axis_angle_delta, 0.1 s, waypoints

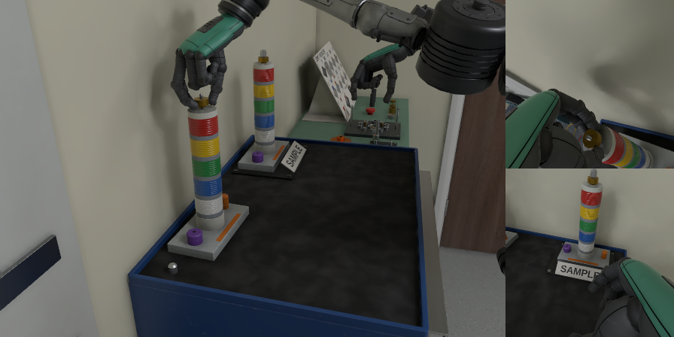R 426 -252 171, 7 49 -87, 99 -14 0, 39, tips 15 9 125, 15 84 126, 6 44 74, -10 40 66, -21 39 59. L 686 145 260, 1 1 -100, -72 -69 -1, 20, tips 15 -31 124, 24 -66 126, 6 -67 126, -10 -41 66, -21 -40 59. Base. Camera 399 823 461, 26 -87 -41, -96 -28 -3

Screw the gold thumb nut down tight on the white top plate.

right position: 0.0 0.0 0.0; gripper: 3.9; thumb: 0.0 0.0 0.0; index: 0.0 0.0 0.0; middle: 0.0 0.0 -0.1; ring: 0.0 0.0 0.0; little: 0.0 0.0 0.0
left position: 0.0 0.0 0.0; rotation: -0.02 0.03 -1.00 1.0; gripper: 0.3; thumb: 0.1 -1.2 -0.4; index: -0.1 0.8 -0.2; middle: 0.0 0.8 -0.3; ring: 0.0 0.0 -0.4; little: 0.1 0.0 -0.3
base: 0.0 0.0 0.0
